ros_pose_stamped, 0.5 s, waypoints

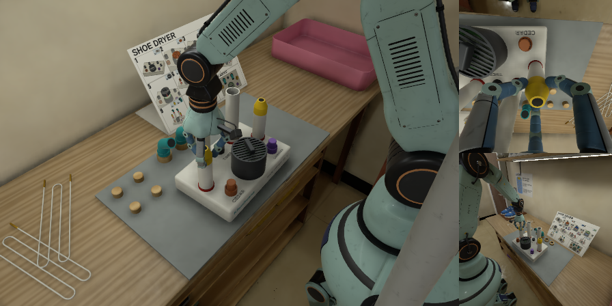R 408 112 179, 1 2 -100, 48 87 2, 35, tips 0 -22 146, 23 13 146, -23 13 146. Base. Camera 2 531 756, 44 -56 -70, -78 -62 1
pose: {position: {x: 0.4078, y: 0.1123, z: 0.1793}, orientation: {x: 0.250, y: 0.968, z: 0.008, w: 0.001}}
gripper: {position: 0.0345}
thumb: {thumb_x: 0.0000, thumb_y: -0.0225, thumb_z: 0.1462}
index: {index_x: 0.0230, index_y: 0.0134, index_z: 0.1460}
middle: {middle_x: -0.0231, middle_y: 0.0134, middle_z: 0.1456}
base: {forward: 0.0000, left: 0.0000, turn_left: 0.000}

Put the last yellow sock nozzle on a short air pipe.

pose: {position: {x: 0.4077, y: 0.1120, z: 0.1735}, orientation: {x: 0.250, y: 0.968, z: 0.007, w: 0.000}}
gripper: {position: 0.0391}
thumb: {thumb_x: 0.0000, thumb_y: -0.0254, thumb_z: 0.1458}
index: {index_x: 0.0261, index_y: 0.0157, index_z: 0.1455}
middle: {middle_x: -0.0262, middle_y: 0.0157, middle_z: 0.1453}
base: {forward: 0.0000, left: -0.0001, turn_left: 0.000}
